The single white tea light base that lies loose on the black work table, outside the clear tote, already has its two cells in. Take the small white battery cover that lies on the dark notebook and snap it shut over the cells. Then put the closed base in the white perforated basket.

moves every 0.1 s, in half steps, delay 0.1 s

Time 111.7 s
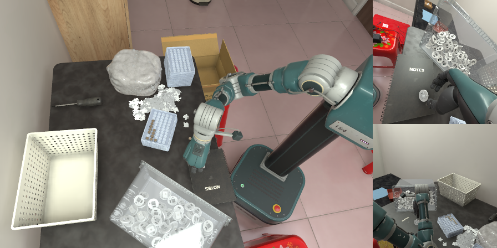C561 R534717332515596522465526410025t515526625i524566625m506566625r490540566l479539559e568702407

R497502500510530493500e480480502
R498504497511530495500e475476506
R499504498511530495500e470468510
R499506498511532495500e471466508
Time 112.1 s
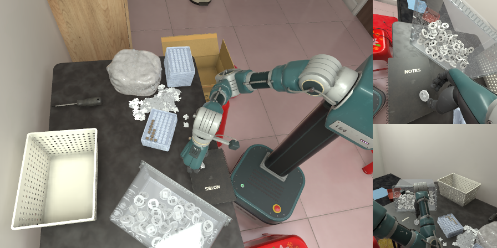C561 R534717332525594525449534421025t515527625i524566625m506567625r490540566l479539559e563697408

R497504500510532493500e471466508
R496504498510530493500e471466504
R496504498510530493500e472468503
R499504498511530495500e474466502
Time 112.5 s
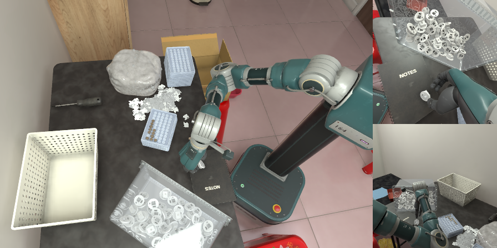C561 R533719331535590525435543437025t515527625i524566625m506567625r490540566l479539559e557690409

R499504498509530496500e476468500
R499504498509528496500e477468499
R497504500506522495500
R498502501505516496500
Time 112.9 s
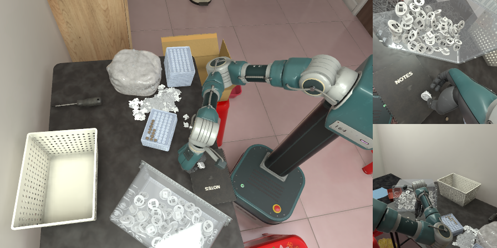C561 R533719331543587523425549455025t515527625i524566625m506567625r490540566l479539559e551684409

R503500500503508498500
hold
hold
R505510504
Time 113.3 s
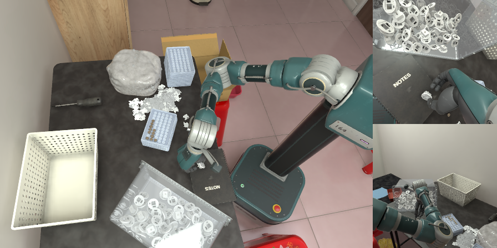C561 R532720331546586523423552462025t515527625i524566625m506567625r490540566l479539559e551683408

R507522507
R511526509
R513520508
R514516505
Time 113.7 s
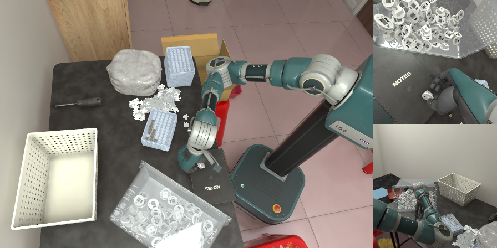C561 R533723332546586523423552462025t515527625i524566625m506567625r490540566l479539559e552684409

R510514503
R506512501
R504510499
R503506500
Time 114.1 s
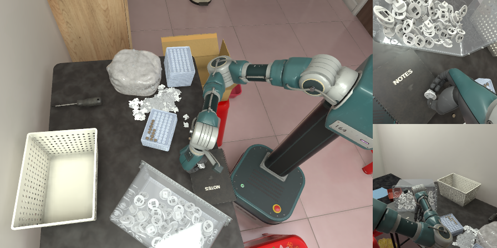C561 R535727333546586523423552462025t515527625i524566625m506567625r490540566l479539559e554685410

R503504500
R503504500
hold
R503502500i500501500
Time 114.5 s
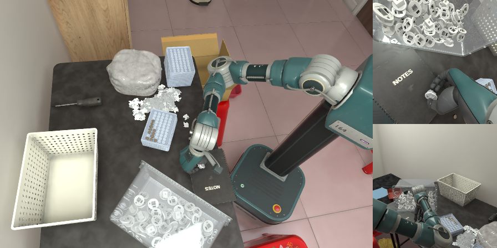C561 R535728333546586523423552462024t515527625i524566625m506567625r490540566l479539559e554686410

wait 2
R506500501i500502501
R507500503m500502501
R510500503i501503501
R510502503t500501500i501501500m500501500
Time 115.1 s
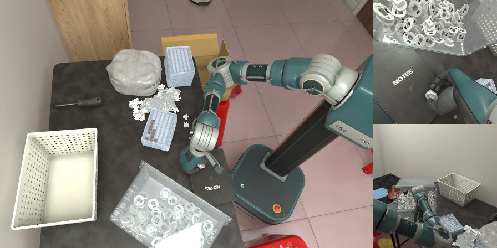C561 R535728333546586522423551462024t515527625i523566625m506566625r490540566l479539559e554686411

Rt500505499i500498500m500498499r500500499l500500499
R503504500r500500497l500500498
Ri500499500l500500497
R500502500t500503500i500499500m500499500r500500497
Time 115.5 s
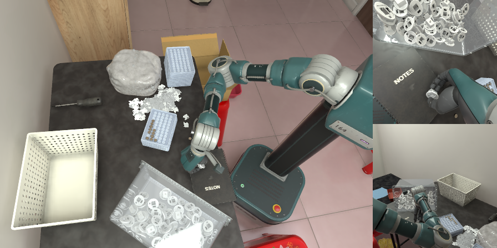C561 R536728333546586522423551462019t515530624i523564625m506565624r490540565l479539559e554686411

Rt500502500r500501498l500500498
Rr500501498l500501498
Rt500502500m500499501
Ri500499500r500501499
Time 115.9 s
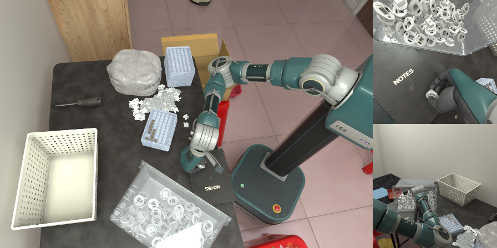C561 R536728333546586523423551462015t515532624i523562625m506563624r490541562l479540556e554686411

Rm500499500
Rt500502500i500498500m500498500
Rt500503499
hold
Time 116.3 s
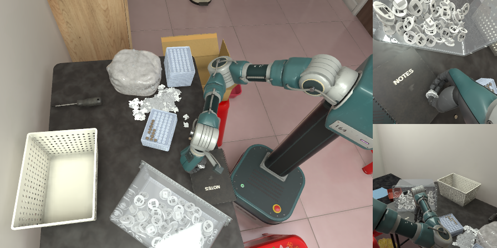C561 R536728333546586523423551462014t515533624i523562625m506562625r490541561l478540555e554686411

Rt500504499
hold
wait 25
Ri500498499
hold
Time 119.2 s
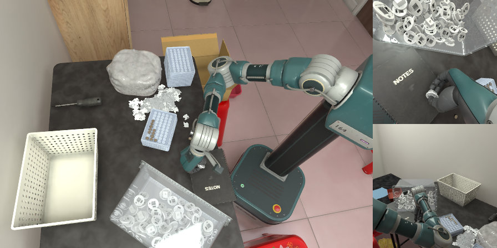C561 R536728333546586523423552462013t515533624i524561625m506562625r490541561l478540555e554686411

hold
Ri500499500m500499499
hold
hold
Rm500499500
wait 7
Rt501503499
Ri499498500
hold
hold
Rt500504499
hold
hold
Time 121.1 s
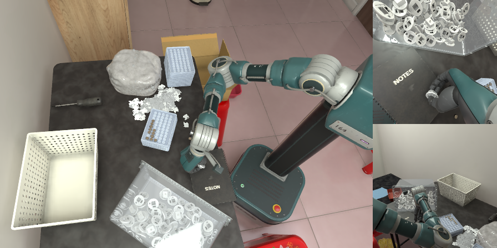C561 R536728333546586523423552462013t516533624i523561625m506561625r490541561l478540555e554686411

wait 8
Ri500499499
Rt501511497i500495498m500495498
Rt502523492i499489496m499490496r499500499
Rt504533485i498484494m499485493r499501498l500500498
Rr500500497l500501498
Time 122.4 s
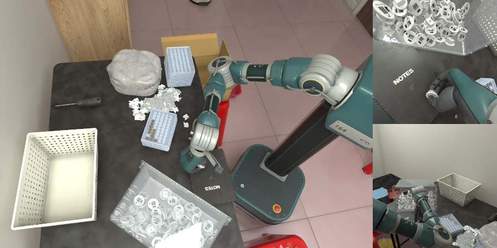C561 R536729333546586523423552462010t515535624i524560625m506560625r490541561l478540555e554686411

Ri497483494m500485493r500501497
Rl500501498
Rm499485493r500501498
hold
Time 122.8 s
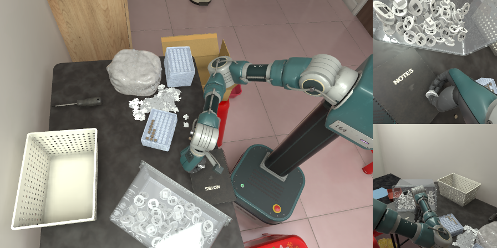C561 R536728333546586523423552462010t515535624i524559625m508560625r490542558l478542552e554686411

Rt503525489i497488495m498488495r500501498l500500499
Rt502518493i498491496m499492496
Rt502514495i498493497m500494497
Rt501511497i499494498m500495498
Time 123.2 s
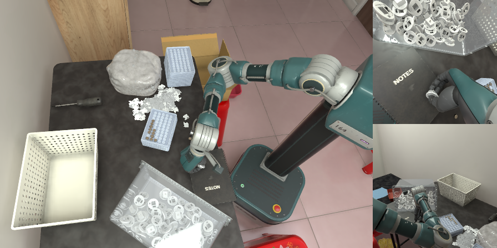C561 R536728333546586523423552462010t515535624i524560625m506560625r490543556l478542551e554686411

Rt501509498i499495499m500497499
Rt501507498i499496499
Rt501506498i499497499m500498499
Rr500500501l501500501
Rt501505499i500497499m500499500r500499502
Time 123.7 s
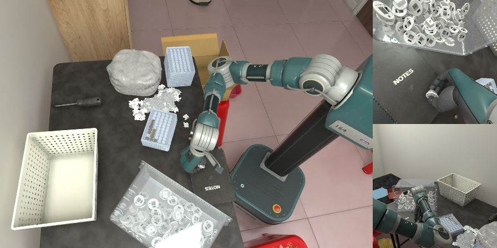C561 R536728333546586523423552462012t515534624i523560625m506561625r490543556l478542551e554686411

Rl501499502
Ri500497499r500499502
Rt501505499
Rt501504499l500500501
Ri499498500r500500501
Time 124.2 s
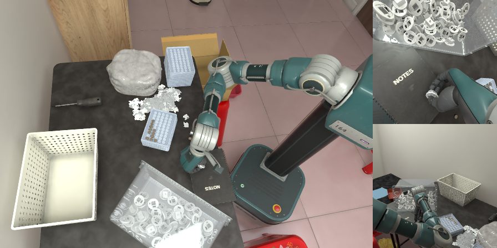C561 R536728333546586523423552462012t516533624i524561625m506561625r490542558l478541553e554686411

hold
Rl501500501
Ri500498499r500500501
hold
hold
Rt500504499
hold
Rr500499500
hold
hold
hold
hold
hold
hold
hold
Rt501504499
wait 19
Rt500504499
hold
hold
hold
hold
hold
hold
hold
hold
Rt501504499
hold
hold
hold
Rt501508498i499496499m500497499
Rt501510497i499495499m500496498r499501498l500500499
R503500500498500504500m500495498l500500498
R504500502496500508500t501510497r500501497
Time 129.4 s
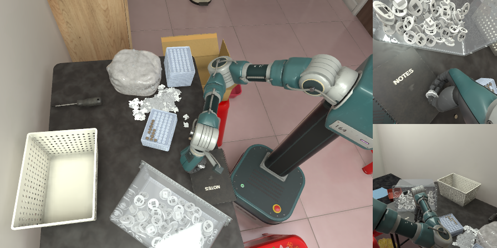C561 R536728333546586523423552462012t516534624i523561625m506561625r490541560l479541554e554686411

R506500501494502512500l500501498
R506500501492502516500r500501498e510492525
R507500503491500519500l500501499
R507502503491500519500
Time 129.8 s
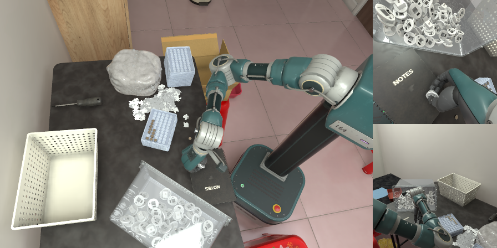C561 R536728333540590519419544461012t515534624i523560625m507561625r490542557l478542552e556685414

R507502503493500517500
R507502503492500516500
R506504501493500515500
R506504501494500512500
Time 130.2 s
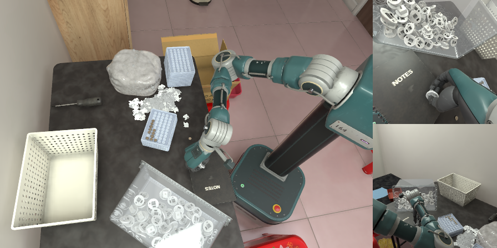C561 R536728333529595514415532459012t516534624i523561626m507561625r490543556l478542551e559685418

R503504500496500508500
hold
hold
R502502499
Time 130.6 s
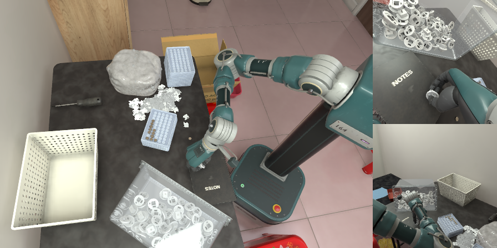C561 R536728333524597511413526458012t516534624i523561626m507561625r490543556l478542551e560685420

Rt500507498i500496498m500497499
Rt500502500i500499500m500499500
R501502502t500499500i500501500m500501500
Rt500499500i500501500m500501500
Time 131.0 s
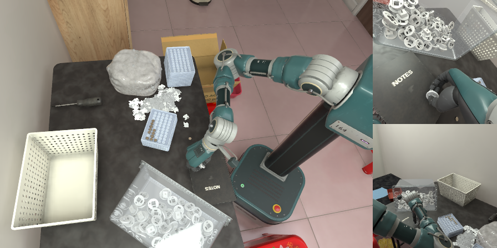C561 R536728333524597511413526458013t516533624i524561625m507561625r490543556l478542551e560685420

Rt500498500i500502500m500502500
Rt500498500i500502500m500503500
Rt500497500i499503500
hold
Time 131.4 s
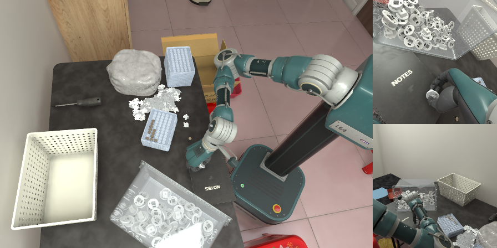C561 R536729333524597511413526458017t516531624i524564626m507563626r490543556l478542551e561685420

Ri500502500r500498504l500500503
Ri501500500r500499504l501498505
R502498499t500498500i501502500m500502500r500500505l501497504
Rt499496500i500502500m500503500r500499504l501498504
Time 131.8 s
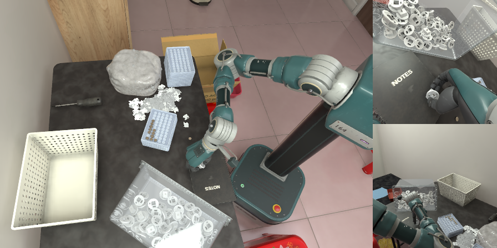C561 R536729333523597511413526458021t516529624i523566626m507565625r490541559l478541554e561685420

R502492499t499498500r500499505l500498503
R502480499t500493500i500506500m500507500r500498503l500500503
R499466498t500489500i500511500m500511500r500500502l500500502
R500464500497500507500r500500501
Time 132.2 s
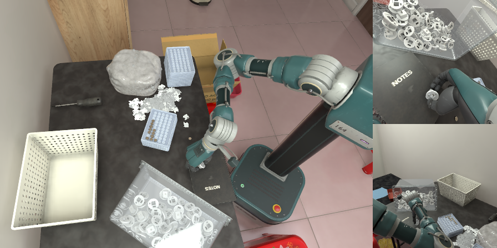C561 R536727333523597511413526458028t515525624i523569626m507569626r490540565l479539558e560684420

R503470500494500512500r500500501
R511484505491500521500
R514492505487500529500
R516494508483500535500
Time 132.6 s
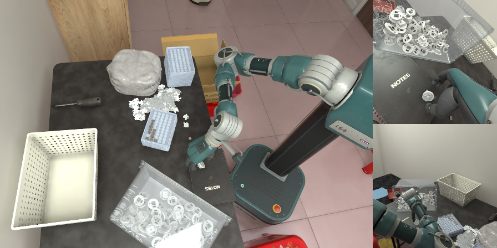C561 R536722333516599507411517457048t515515624i524578626m507578626r490540566l479539559e561683422

R516494508481500536500
R516496508483500537500
R517496507484500536500
R516496505485500533500
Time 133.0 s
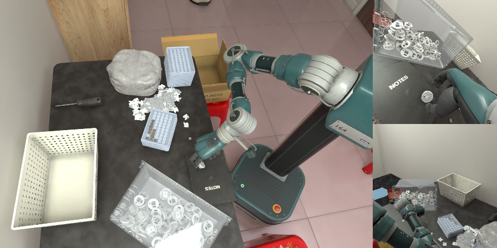C561 R538721334491599495410490457048t515515624i524579626m507578626r490540566l479539559e573687430

R514498505485500531500e568512529
R511500505489500525500
R508500504491500519500
hold
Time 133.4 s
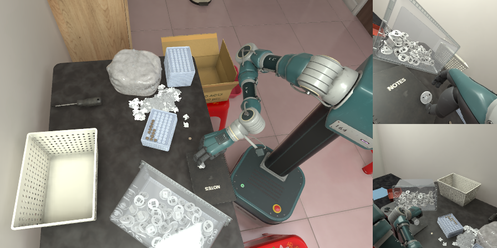C561 R539720335470594486415467459048t515515624i524579626m507578626r490540566l479539559e586690435

hold
hold
hold
hold
R499500498504500495500t500506500i500494500m499494500
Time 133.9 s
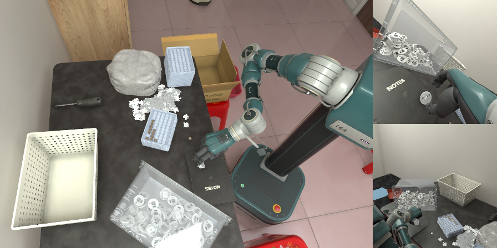C561 R540720336467593484416463459048t515515624i524579626m507578626r490540566l479539559e590690436

R496502495508498487500
R493504493511496477500i500494500
R491506494513496471500
R489506495517496468500t500506499i500496499m500497499r500500499l500500499
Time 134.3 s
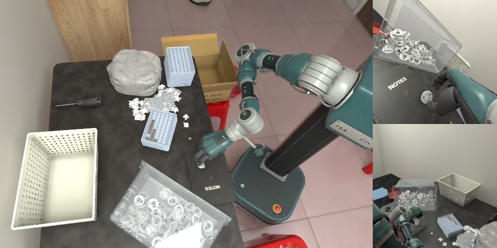C561 R539721335477597488414474456037t515520624i524572626m506573625r490540566l479539559e584689435

R490504493518496467500t500499500i500499500m500499500r500500501l501500500
R493504493516496471500t500504499i500497499m500497499r500500499e436470477
R494508495511496477500t500499500i500501500m501500500r500500501l500500501
R498520497508498487500
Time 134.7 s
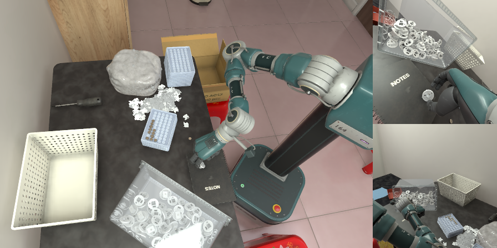C561 R538722334498600499412498452032t515523624i524570625m506570625r490540566l479539559e570684430

R500530497
R502530499500500497500
R503524500
R503518500
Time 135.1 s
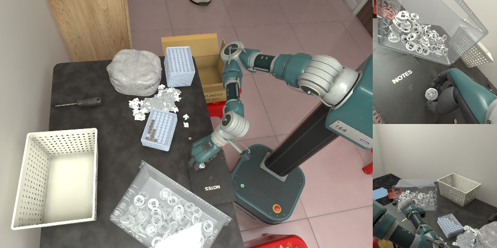C561 R537728334503600501412504452033t515523624i524571625m507571625r490540566l478539560e568683428

R503516500
hold
hold
hold
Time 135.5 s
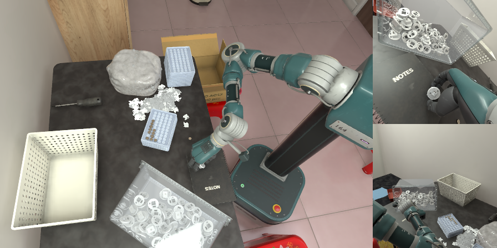C561 R537730334503600501412503452033t515523624i524571625m507571625r490540566l478539560e569684429

hold
Ri500501500
R502502499
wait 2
R504500499495500511500m499501501
R507496503489498523500i501501501
R508494504484498529500
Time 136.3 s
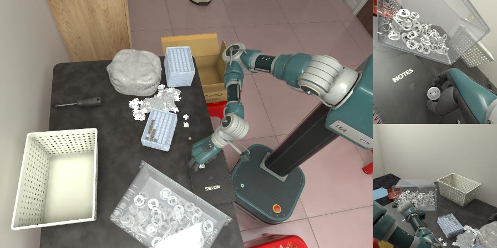C561 R537730334499600499412498452034t515523624i524571625m506571625r490540566l478539560e570685429

R505494504484498529500
R503498500490500520500i500499500e537508517
R502500499t500500501
hold
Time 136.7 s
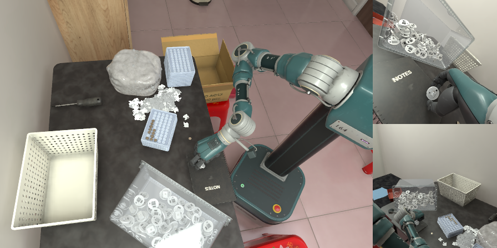C561 R538729335483598490415480452034t515522624i524572626m506572626r490540566l478539560e580688434

Rt500502501i499497500m500497500
R500504500t500503499i499496499m500497499r500500499l501500499
Rt500505499i499495499m500496499r500500498l501500498
Rt500505499i500496499m500497499r500500497l501500497
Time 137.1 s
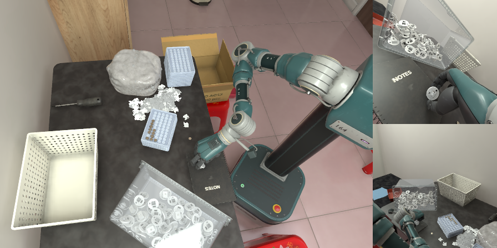C561 R538729335483598490415480452030t515524624i523568625m506569625r490540566l479539559e580687434

Rr500500497
Rr500500497l500500498
Rt500502500r500501498l500501498
Ri500499500m500499500r500501498
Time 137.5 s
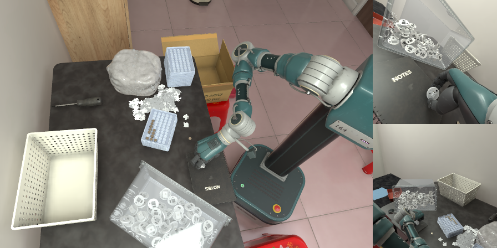C561 R538729335483598490415480452024t515527624i524566625m506567625r490540562l479539556e580687434

hold
Rt500502500i500498500m500499500
Rm500499500
hold
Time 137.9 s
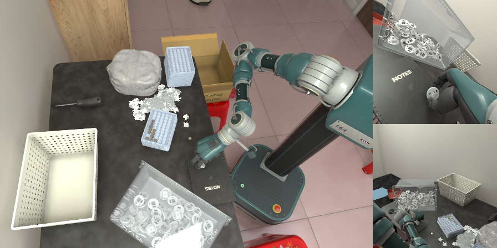C561 R537729335483598490415480452022t515528624i524565625m506566625r490541561l479540555e580687434

Rt500502500i500498500m500498500
hold
Rt500503500
Rt500503499i500498500
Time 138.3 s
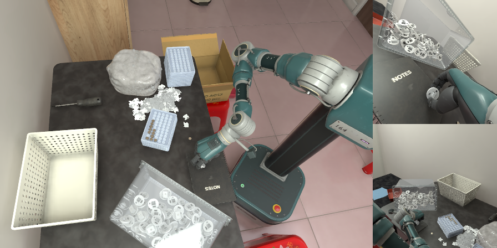C561 R537729335483598490415480452021t515528624i524564625m506565625r490541561l479540555e580688434

hold
hold
R500502497500500497500
R500500497504500495500
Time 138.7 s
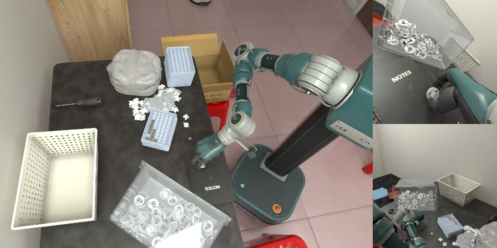C561 R537729335483598490415480452020t515529624i524564625m506565625r490541561l479540555e580688434

R499500498504500492500
R499500498504500492500
R498498497506500491500i499497499m500498500
R498498497507500490500
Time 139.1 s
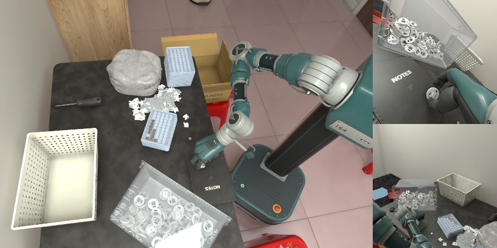C561 R537729335488599493414486452020t515530624i524564625m506565625r490541561l479540555e578686433

R498498497506500488500
R498498497505500489500t501502500
R498498497505500489500
R499498498504500492500
